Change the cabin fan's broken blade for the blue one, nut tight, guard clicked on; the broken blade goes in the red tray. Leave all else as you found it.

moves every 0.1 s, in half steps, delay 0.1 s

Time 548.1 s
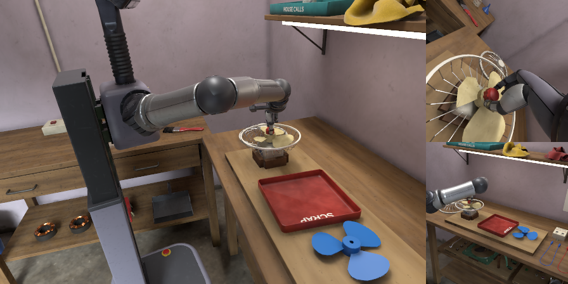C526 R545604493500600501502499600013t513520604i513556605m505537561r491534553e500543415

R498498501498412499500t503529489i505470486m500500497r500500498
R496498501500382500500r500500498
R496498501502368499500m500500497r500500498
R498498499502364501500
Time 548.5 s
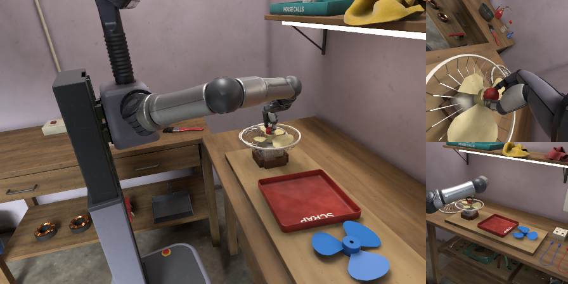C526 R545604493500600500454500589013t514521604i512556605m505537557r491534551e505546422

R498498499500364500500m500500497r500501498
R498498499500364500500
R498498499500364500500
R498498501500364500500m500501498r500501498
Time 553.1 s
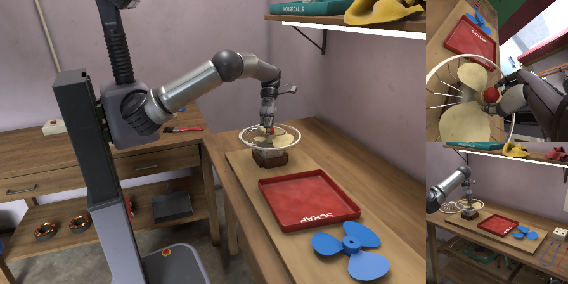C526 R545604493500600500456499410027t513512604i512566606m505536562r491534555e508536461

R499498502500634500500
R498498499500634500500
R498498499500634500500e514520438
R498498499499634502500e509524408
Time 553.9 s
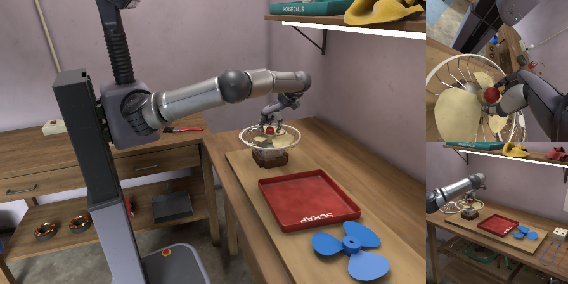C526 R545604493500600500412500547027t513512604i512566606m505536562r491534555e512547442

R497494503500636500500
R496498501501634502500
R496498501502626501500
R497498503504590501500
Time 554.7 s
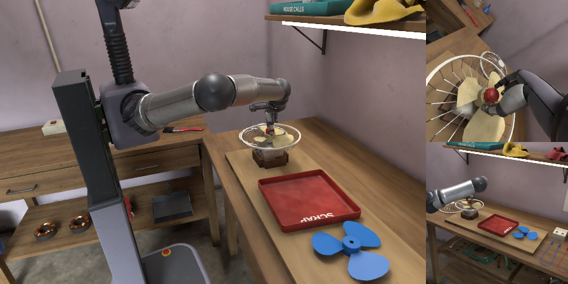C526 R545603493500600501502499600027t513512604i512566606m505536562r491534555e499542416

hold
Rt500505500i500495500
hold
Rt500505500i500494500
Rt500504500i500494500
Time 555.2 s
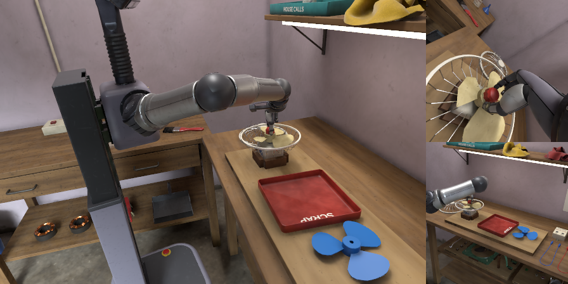C526 R545604493500600501502499600021t513516605i512563606m505536562r491534555e499542416

Rt500504500i500494500
Rt500504500i500494500
Rt500504500i500498500
Rt500502500i501495499
Rt501509498i502488497m500500499r500500499
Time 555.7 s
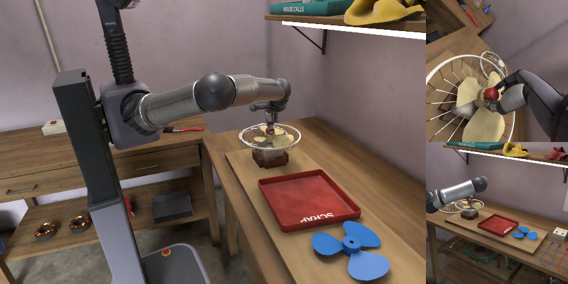C526 R545603493500600501502499600015t513520605i513558606m505536562r491534555e499542416

Rt501516495i503481494m500500497r500500497
R498500501500476500500t501518494i503479493
R498498499498434499500t501519494i503479493m500500497
R498498501498396499500t501518495m500500497r500500498
R498498501500374500500r500500498
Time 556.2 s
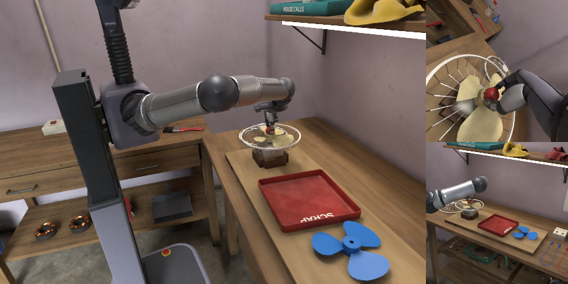C526 R545604493500600500480500598013t513521604i512557606m505536559r491534552e501543418

R498498501502366501500m500500497r500500498
R498498501502364501500
R498498501500364500500m500500497r500501498
R498498501500364500500
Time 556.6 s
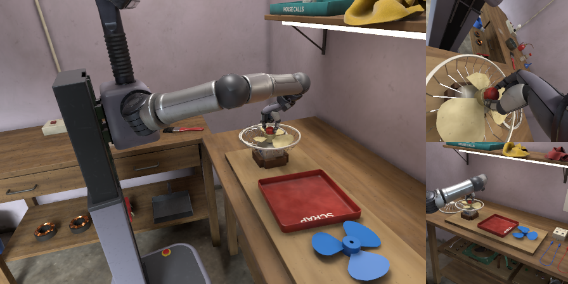C526 R545604493500600500416500555013t513521604i512557606m506536556r491534550e510547434

R498498501500364500500
R498498501500364500500m500501499r500501498
R498498501500364500500
R499498502499366498500e488460562
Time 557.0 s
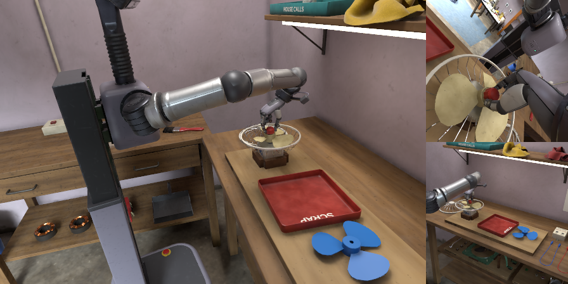C526 R545604493500600500403500477013t513521604i512557606m506537554r491535548e513549452

R499498502499366498500e476430555
R499498502498366499500e468418540
R498498501498364501500
R500498500500364500500
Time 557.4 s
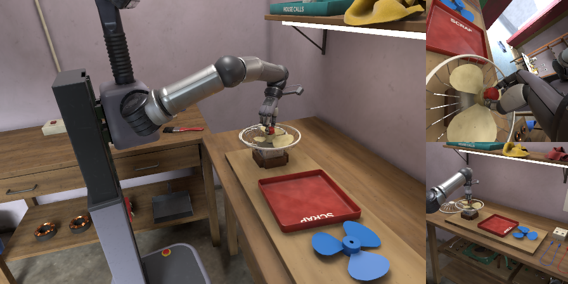C526 R545603493500600499449500414013t513521604i512557606m506537553r491535547e510540461

R500498500500364500500
R498498501500364500500
R499498502500366500500
R499498502500366500500
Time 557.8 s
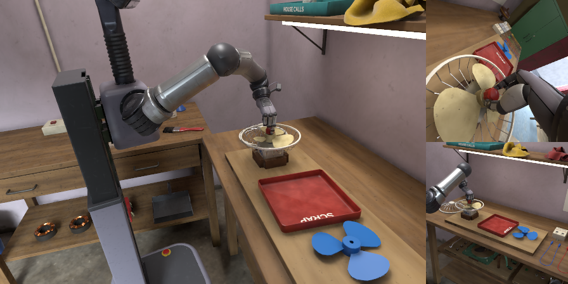C526 R545603493500600499527499404013t513521604i512557606m506537553r491535547e506531456

R499498502500366500500
R499498502500364500500
R499498502500364500500
R498498501502364499500
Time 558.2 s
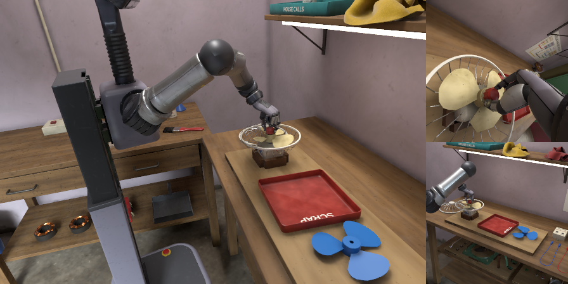C526 R545603493500600500588500453014t513521604i512556606m506537553r491535547e502527442

R496498501502366499500
R496500501500366500500
R497498503499390498500
R499498502501432498500
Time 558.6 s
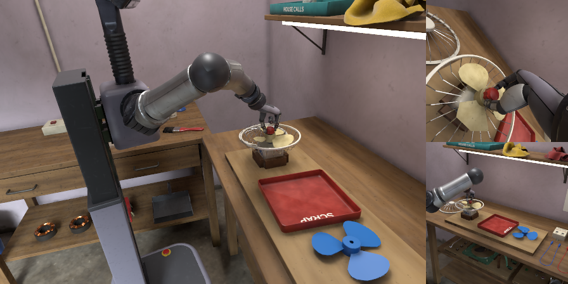C526 R545603493499600500595501531013t514521604i512557606m506537553r491535547e497531421

R498498501501470498500
hold
hold
hold
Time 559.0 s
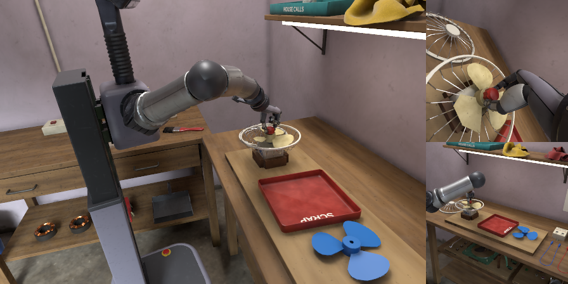C526 R545603493501600501587499550014t514521604i512556606m506537553r491535547e495534416

hold
Rt499518494m500501499r500501500
R496500501
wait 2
Rt500514496i502484495
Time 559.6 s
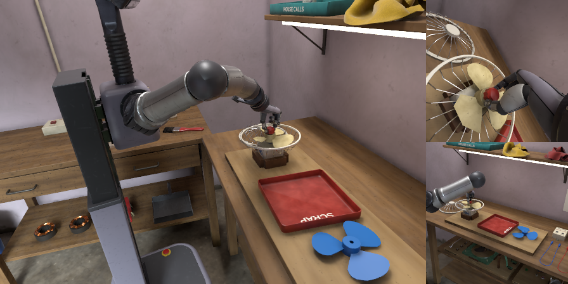C526 R545603493501600501587499550014t513521604i512557606m506538552r491536547e495534416

R496498499498502501500t500505499i501495499
R496498499500504500500t500499500i500501500
R498498499500512500500t500498500i500502500
R498500501500548500500t500496500i500502500
R498500501499590502500t500495500i500503500
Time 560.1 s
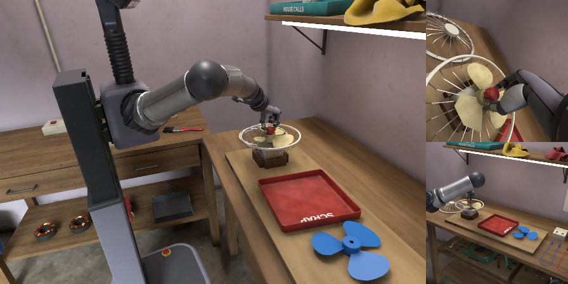C526 R545603493501600501588499547016t513520604i512559606m506538552r491536547e495534416

R499498502500620500500t500492500i501508499m500499504r500498503
R499496504499630498500t500494500i501508499m500499505r500499504
R499496502499634498500i500505499m500498507r500499504
R499498502499634498500t500499500i500501500m500499506r500499505
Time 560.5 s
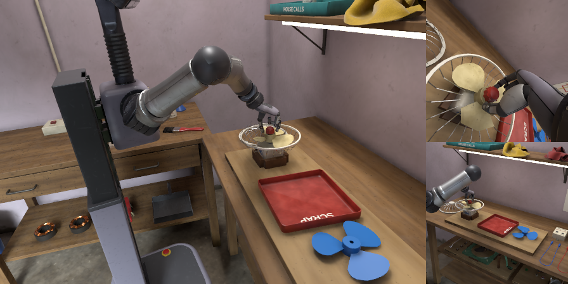C526 R545603492500600500599500489026t513513604i513566605m506537555r491535549e499527429

R499498502499634498500i500499500r500499504
R497498503500634500500m500500503
R497498503500634500500i500499500r500500502
R496500501498634501500
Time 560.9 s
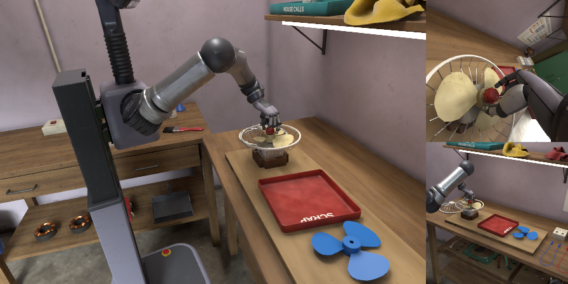C526 R545603492500600500561500420027t513512604i513567605m506536561r491534554e503526449

R496500501498634501500
R497498503498634501500
R497498503500634500500
R498498501500632500500
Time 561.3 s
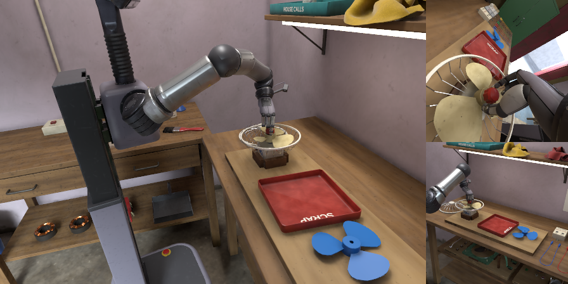C526 R545603493500600499484499401027t513512604i513567605m506536562r491534555e507533460

R498498501500632500500
R498498501500634500500
R498498501500634500500
R498498499500634500500
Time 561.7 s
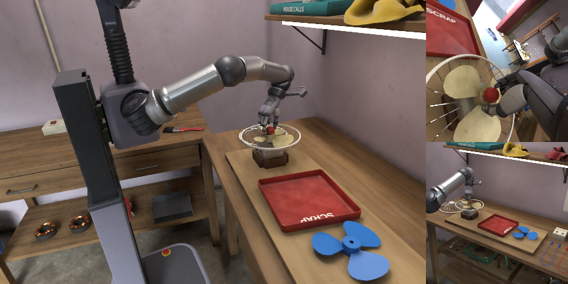C526 R545603493500600500418500442027t513512604i513567605m506536562r491534555e510541461

R498498499501634502500e508518412
R498498499501634502500e505528384
R498498501501634502500e495538366
R498496501499634502500e481528366
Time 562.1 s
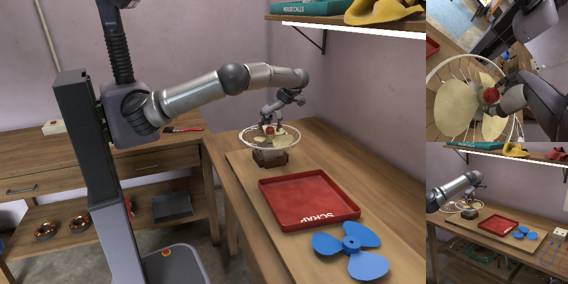C526 R545604493500600500402500519027t513512604i513567605m506536562r491534555e512544448

R498494501500634500500
R496494501500636500500
R496494501500636500500
R497496503502628501500
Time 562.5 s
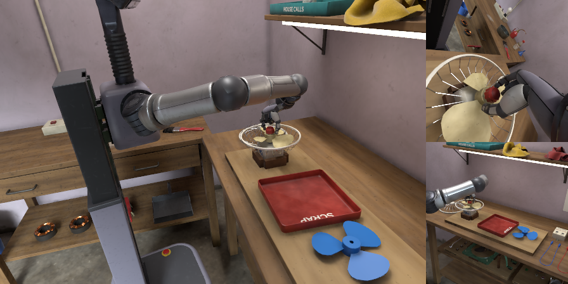C526 R545604492500600499445501584027t513512604i513567605m506536562r491534555e507546426

R497496505504590501500
hold
hold
hold
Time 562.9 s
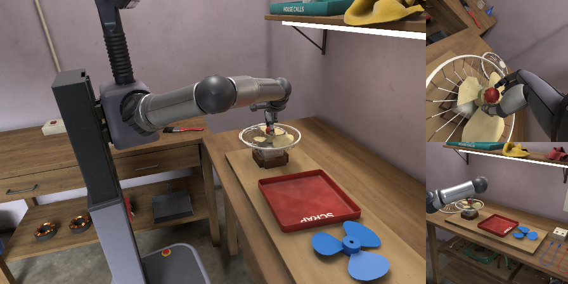C526 R545603493500600501501499600027t513512604i513567605m506536562r491534555e499543415

hold
hold
Rt500505500i500495500
hold
Ri500495500
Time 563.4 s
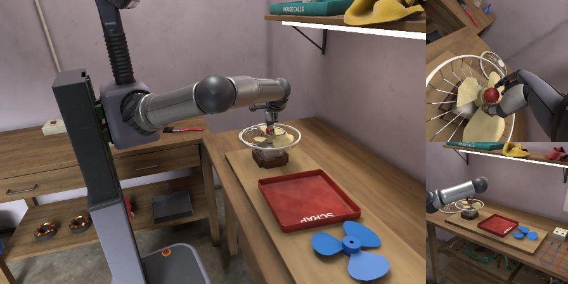C526 R545603493500600501502499600026t513513604i513566605m506536562r491534555e499543415

Rt500504500i500496500
Rt500503500i500496500
Rt500503500i500496500
Rt500503500i500496500
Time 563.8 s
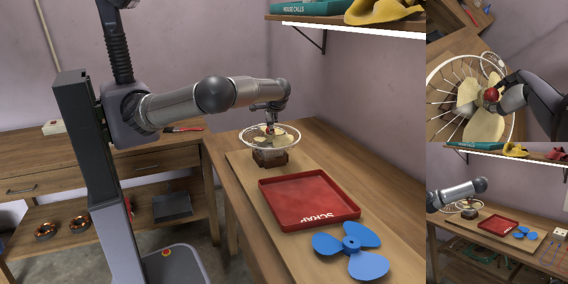C526 R545603493500600501502499600018t513518604i513560605m506536562r491534555e499543415

Rt500503500i500501500
Rt500504500
Rt500505499i501494499
Rt501511497i502486497m500500498r500500497
Rt501517495i502480494m500500497
R498500501500476500500
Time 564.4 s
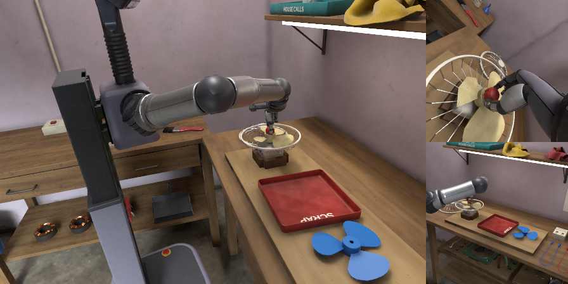C526 R545603493500600501502499600014t513521604i513559605m506536562r491534555e499543415

R498500499498434501500t501517495m500500497r500500498
R499500498498396501500m500500497r500500498
R500498500500374500500r500500498
R498498501502366499500m500500497r500500498
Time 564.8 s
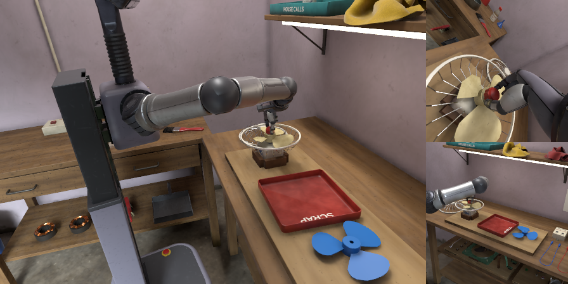C526 R545603493500600499472500596012t513522604i512558605m506536558r492534552e503545420

R498498501502364499500
R498498501500364500500m500500497r500501498
R498498501500364500500
R498498501500364500500
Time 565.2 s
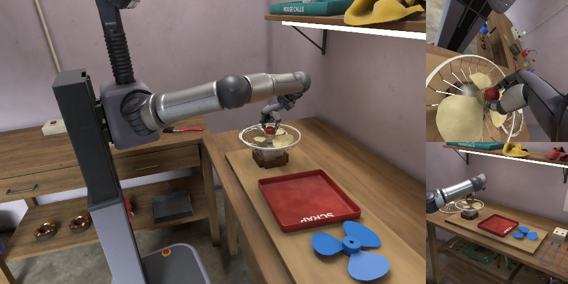C526 R545603493500600500411500546012t513522604i512558605m506536555r492534550e511549438

R498498501498364501500m500501499r500501498
R496498501498364501500e499486575
R497498503498364501500e485456565
R497498503500364500500e475430553
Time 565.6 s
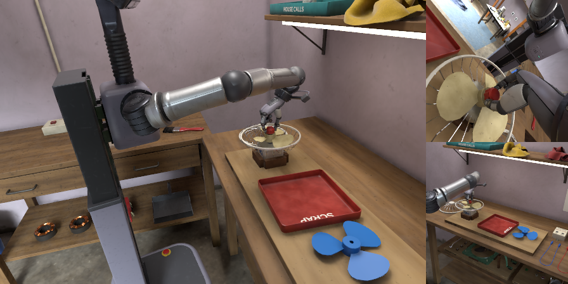C526 R545603493500600500405500468013t513522604i512558605m506537553r491536547e513549454

R496498501500366500500e469420538
R498498501500366500500e465422516
R498498499500366500500
R498498499500364500500
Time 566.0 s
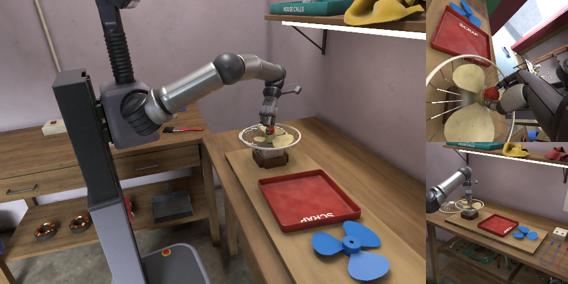C526 R545603493500600500458500409013t513522604i512558605m506537553r491536547e508537462

R498498499500364500500
R498498501500364500500
R498498501499366498500
R498498501499366498500
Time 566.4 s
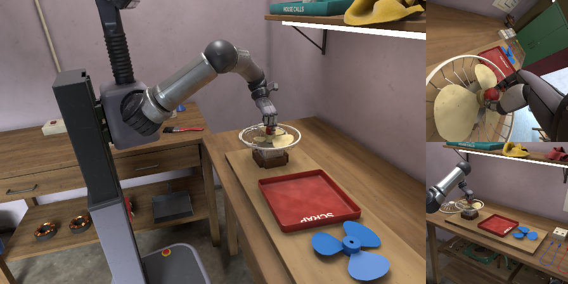C526 R545603493500600500537500407013t513521604i512557605m506537553r491536547e504528454

R498498501500366500500
R498498501500366500500t499517495i503483495
R498498501500364500500
R498498501500364500500
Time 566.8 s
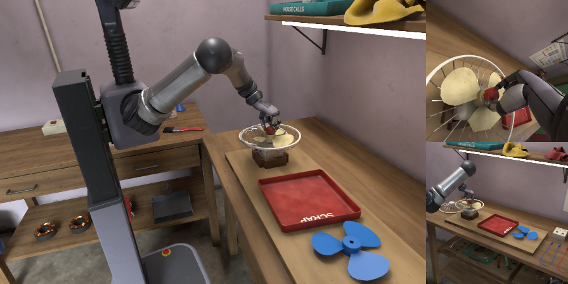C526 R545603493500600500593500462013t514521604i512557605m506537553r491536547e500525437

R498500501500366500500
R498498501501390498500
R498498501503432497500
hold
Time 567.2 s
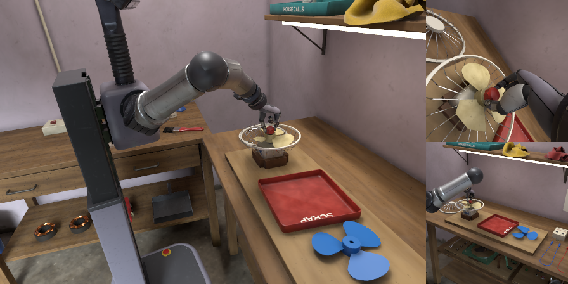C526 R545603493500600500592500538013t513521604i513557605m506537553r491536547e496531419

hold
hold
hold
R500500500500502500500t500513497i502486496
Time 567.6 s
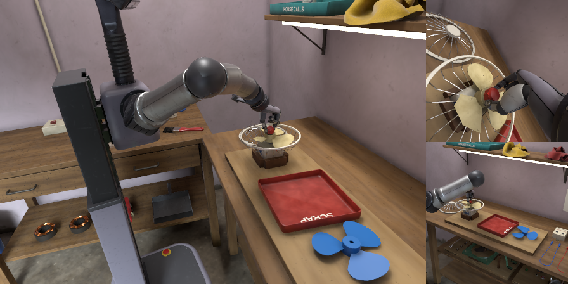C526 R545603493501600501587499550013t512521604i513557605m506537553r491536547e495533416

R500500500498504501500t500504499i501495499
R499500498498504501500t500499500i500501500
R499500498500512500500t500498500i500502500
R498500499501548502500t500497500i500503500
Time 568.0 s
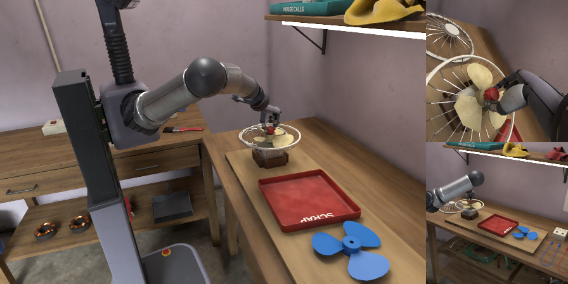C526 R545603493501600500588499548015t512520604i513559605m506537553r491536547e495533417

R498498501501590502500t500496500i500504500
R499498504500620500500t500493500i500507500m500499504r500499504
R499496504499630498500i500506500m500499506
R499498502499634498500i500504500m500499506r500500505
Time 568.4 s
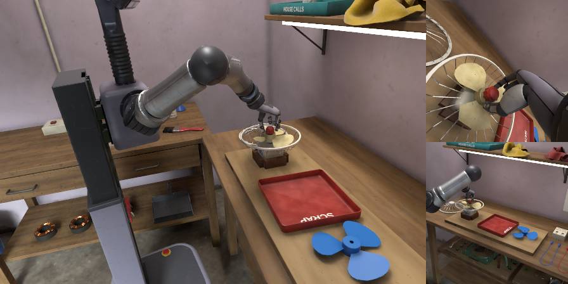C526 R545603492499600500600501498023t512515604i513565605m506537555r492535549e497528425

R498498501499634498500i500501500m500500505r500499505
R497498503498634499500m500500504
R497498503498634501500r500499503
R497498503500634500500
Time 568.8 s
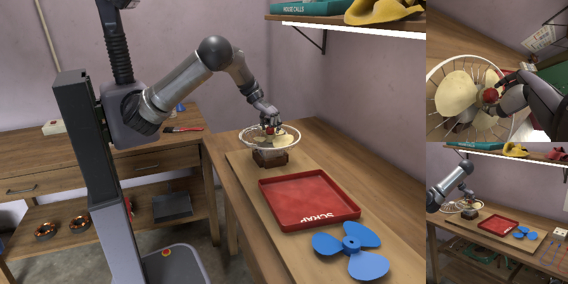C526 R545603492500600500568500427026t512512604i513567605m506536561r492534554e501524445

R497498503500634500500
R497498503500634500500
R497500503498634501500
R498500501498634501500
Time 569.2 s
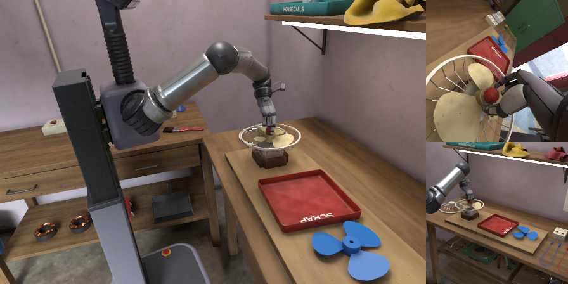C526 R545603493500600500494500400027t512512604i513567605m506536562r492534555e505530459

R498498501500632500500
R498498501500632500500
R498498501500632500500
R498498501500634500500
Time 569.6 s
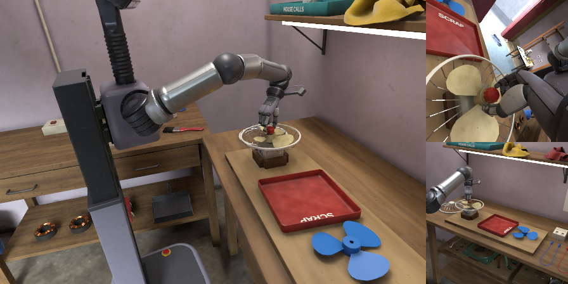C526 R545603493500600500424500435027t512512604i513567605m506536562r492534555e509539463

R498498499500634500500e514522434
R498498499501634502500e512528403
R498498499501634502500e505534378
R498496499501634502500e493532367
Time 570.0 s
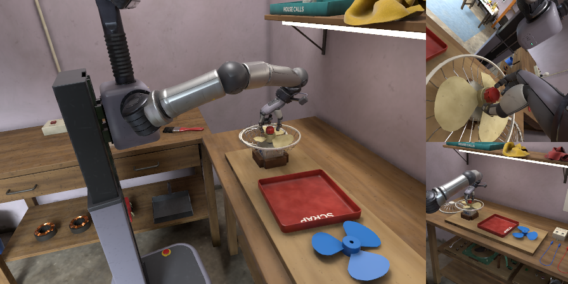C526 R545604493500600500400500509027t512512604i513567605m506536562r492534555e511543453

R498494501500636500500
R498494501500636500500
R497494503501634502500
R497496503501634502500
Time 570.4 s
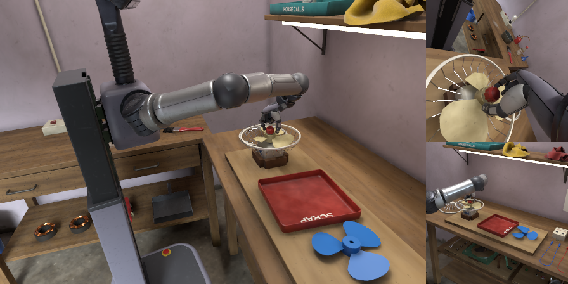C526 R545603492501600500437501578027t512512604i513567605m506536562r492534555e509546431

R497498503502626501500
R497498503504590501500
R497496503504548501500
hold
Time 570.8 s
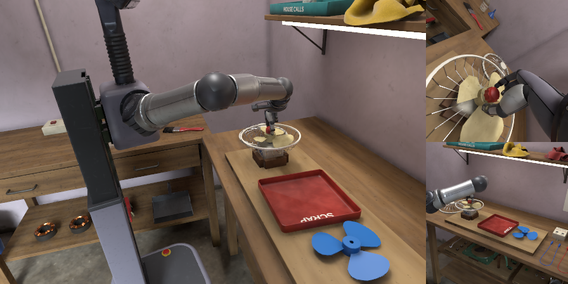C526 R545603492500600501498499600027t512512604i513567605m506536562r492534555e500542417

hold
hold
hold
Rt501505500i500495500
hold
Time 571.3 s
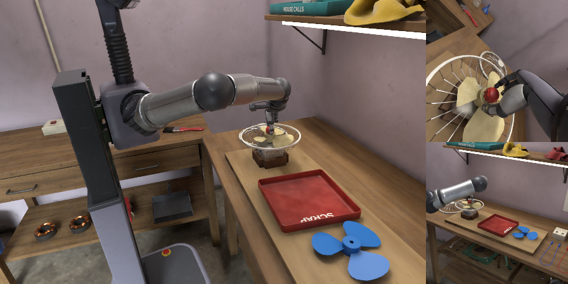C526 R545603493500600501502499600027t512512604i513567605m506536562r492534555e499541416

Rt500505500i500495500
Rt500504500i500495500
Ri500495500
Rt500503500i500495500
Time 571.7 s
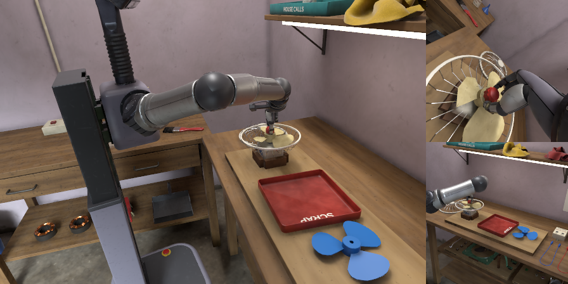C526 R545603493500600501502499600018t513518604i513560605m506536562r492534555e499541416

Rt500503500i499500500
R498500501t500503501i500501500
Rt500503501
Rt500504499i501492498
Rt501511497i502484497m500500498r500500498
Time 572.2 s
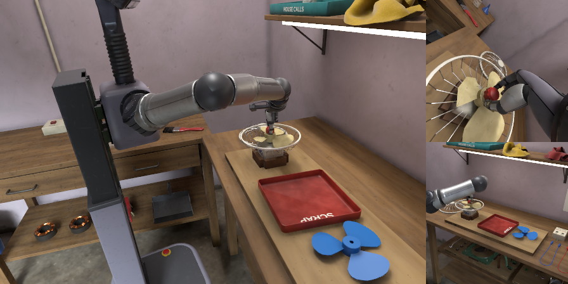C526 R545603492500600501502499600015t513521605i513561606m506536562r492534555e499541416

Rt501517494i502479494m500500497
R498498501498476499500i502481495r500500497
R498498501498432499500t501518495i503481494m500500497
R500498500499394498500m500500497r500500498
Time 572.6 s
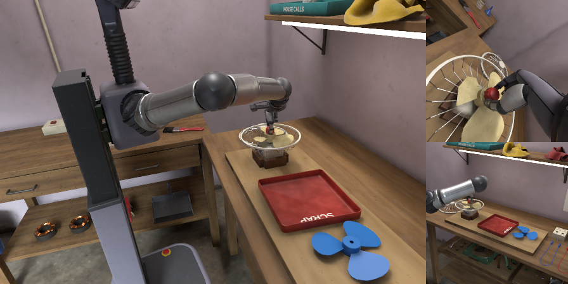C526 R545603493500600500495500600012t513522604i512558605m506536559r492534553e499541416

R500498500500374500500i503480494r500500498
R498498501501366502500m500500497r500500498
R498498501501364502500
R499498502500364500500m500500497r500500498
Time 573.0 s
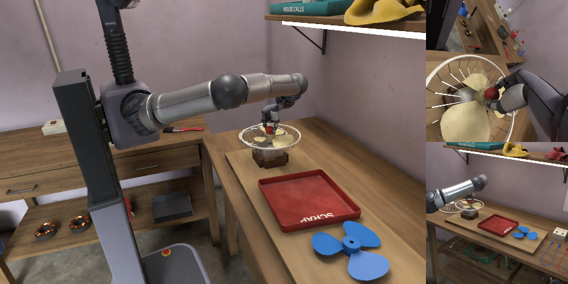C526 R545603493500600500429500571012t513522604i512558606m506536556r492534550e508546429

R498498501500364500500
R498498501500364500500
R498498501500366500500m500501499r500501498
R499498502500366500500
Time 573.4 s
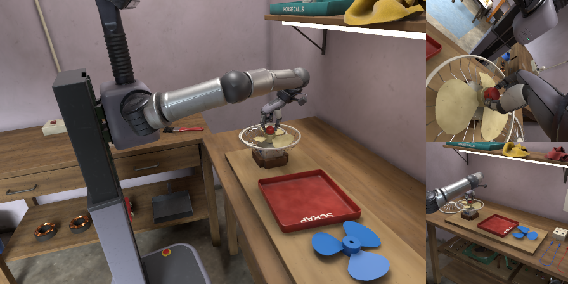C526 R545603493500600500400500497012t513522604i512558606m506536554r492534549e513549448

R497498503500366500500e488462560
R497498503499364498500e475432553
R497498503499364498500t500517495m500501499r500501499e467416538
R498498501498364501500
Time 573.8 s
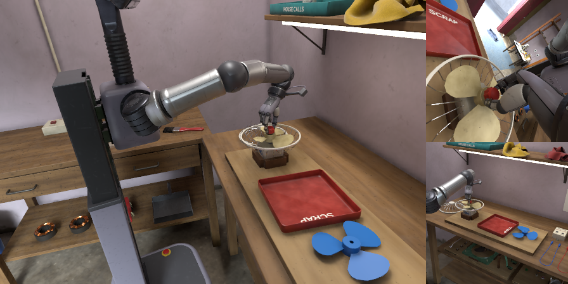C526 R545603493500600500433500426013t513522604i512558606m506537553r492535547e511544459

R498498501498364501500
R498498501500364500500
R498498501500366500500
R498498501500366500500
